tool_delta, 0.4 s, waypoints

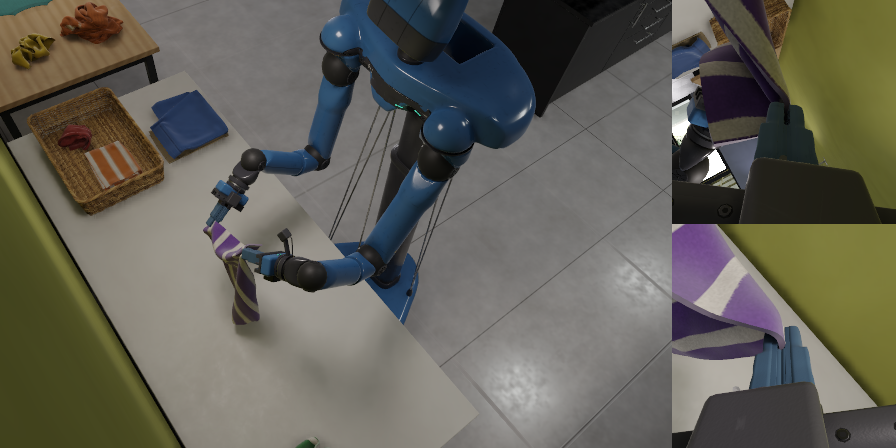R -257 1416 928, -51 49 -70, -75 -66 9, 3. L -133 1318 769, -77 41 49, -63 -60 -49, 3. Base. Camera 2554, 7 83 55, 100 -8 0

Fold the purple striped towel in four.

R504534495509490475497 L531501511497503505499 B500500500
